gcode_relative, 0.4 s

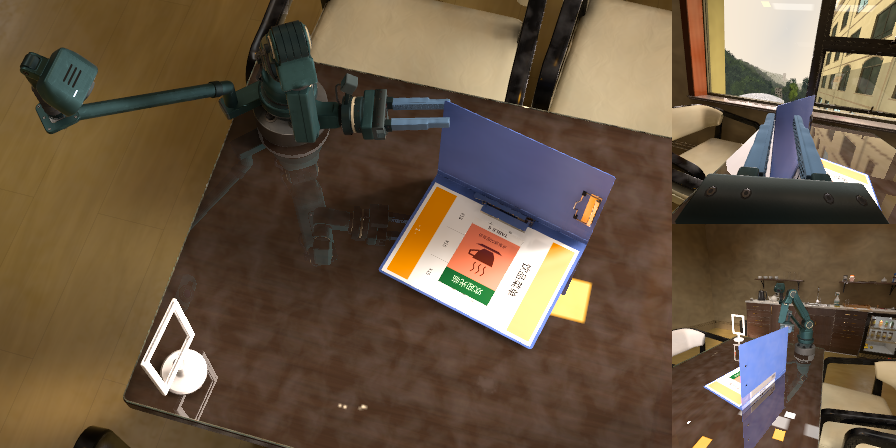R 270 175 229, 55 83 12, 83 -56 3, 27. Camera 1002 -355 1619, -41 17 -89, 48 88 -5

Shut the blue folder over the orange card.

G91 G1 X23.2 Y-41.9 Z-10.7 A4.1 B12.7 C-7.7 S26.5
